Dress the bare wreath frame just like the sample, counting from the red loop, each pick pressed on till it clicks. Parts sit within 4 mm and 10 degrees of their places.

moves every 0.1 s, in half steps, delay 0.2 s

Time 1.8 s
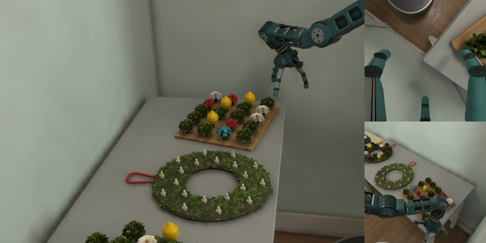C527 R594691699500600500401500511148t500416653i573542653m427542653e617622650

hold
R487496496500496500500t500506500i495497500m505497500
R466490488502490502500t500512500i490494500m510494500
R441480479502482502500t500511500i490494500m510494500
R421474468502474502500t500509500i491495500m509495500
R404468458504468503500t500506500i497498500m503498500
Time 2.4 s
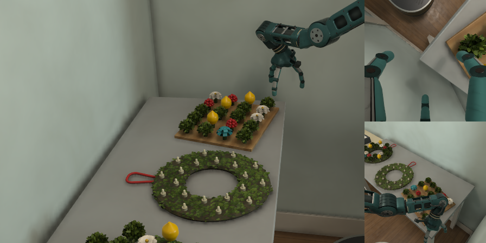C527 R588689697499600501400499504130t500427653i563537653m437537653e614621649

R395466449504466503500t500505500i497498500m503498500
R393462439504464503500t500497500i495497500m505497500
R395462433502464504500t500508501i481489500m519489500
R400462426502464504500t500501500i499500500m501500500
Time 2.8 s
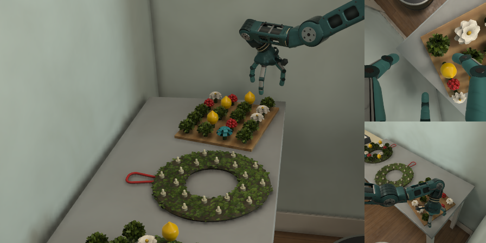C527 R569682689497600503402498483120t500433653i559534653m441534653e606618644

R403462422502464504500t500509500i493496500m507496500
R409462417502464504500t500498499i509505499m491505499
R412462412503464506500
R417462406503466506500
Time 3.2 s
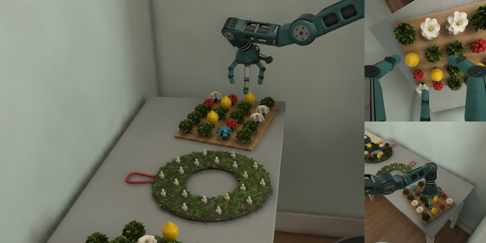C527 R548675673494600504410496458103t500438653i550529653m450529653e595613634

R421460403502466504500
R429460400502466504500t500499500
R432462396502466504500
R440462391502466504500
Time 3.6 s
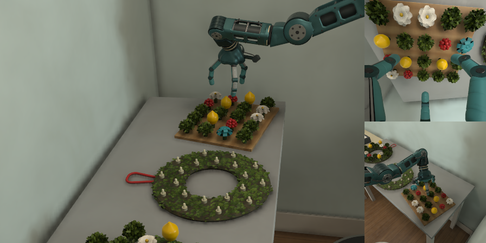C527 R531666653490599504423495436116t500434653i557533652m443533652e587608622

R443460388502466504500
R451462385502466504500
R457460385502468504500
R463460382502468504500
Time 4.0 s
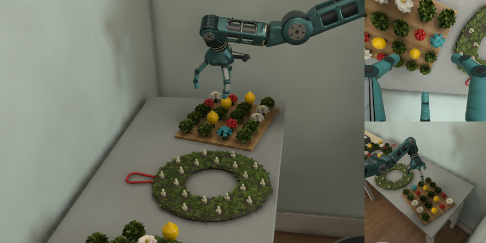C527 R518658630487599504442495419116t500434653i557533652m443533652e582603608

R467460381502468504500
R475462380502468504500
R478460378503468506500
R486462377502468504500
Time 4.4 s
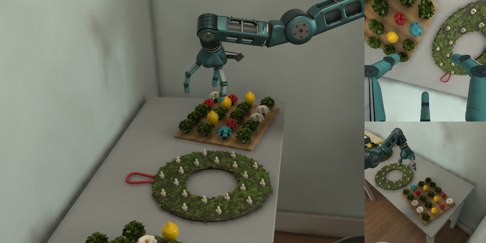C527 R511650605484599502462496408116t500434653i557533652m443533652e579598594

R490460376502468504500
R498460375501468504500
R504460376501468504500
R510460378502468504500
